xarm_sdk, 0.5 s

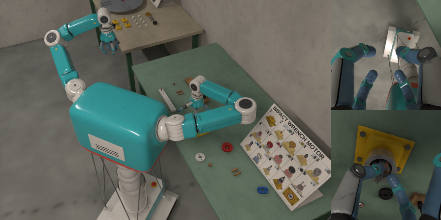R 338 -263 117, -2 0 -100, 94 35 -2, 10, tips 0 -12 123, 95 0 110, 0 12 123, -93 0 111. L 401 299 331, 0 -1 -100, 82 -57 1, 43, tips 0 28 123, 28 0 123, 0 -28 123, -29 0 123. Base. Camera -716 -613 1329, 61 31 -73, 44 -90 -2
right.set_servo_cartesian([338.2, -263.5, 117.3, -178.7, -0.2, 110.6])
right.set_gripper_position(69)
right.move_thumb(0.0, -11.9, 123.0)
right.move_index(95.0, 0.0, 109.7)
right.move_middle(0.0, 11.8, 123.2)
right.move_ring(-92.9, 0.0, 111.5)
left.set_servo_cartesian([401.3, 298.9, 331.3, 179.6, 0.3, 55.4])
left.set_gripper_position(291)
left.move_thumb(0.0, 28.3, 123.1)
left.move_index(28.3, 0.0, 123.0)
left.move_middle(0.0, -28.2, 123.0)
left.move_ring(-28.6, 0.0, 123.5)
base.move(0.0, 0.0, 0.0)

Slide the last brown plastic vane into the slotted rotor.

right.set_servo_cartesian([368.4, -215.3, 146.3, -179.0, -0.6, 129.4])
right.set_gripper_position(71)
right.move_thumb(0.0, -11.4, 122.9)
right.move_index(96.2, 0.0, 108.5)
right.move_middle(0.0, 11.5, 123.4)
right.move_ring(-95.4, 0.0, 108.9)
left.set_servo_cartesian([401.4, 299.1, 331.3, 179.6, 0.3, 55.4])
left.set_gripper_position(293)
left.move_thumb(0.0, 28.5, 123.2)
left.move_index(28.7, 0.0, 123.1)
left.move_middle(0.0, -28.5, 123.0)
left.move_ring(-29.1, 0.0, 123.8)
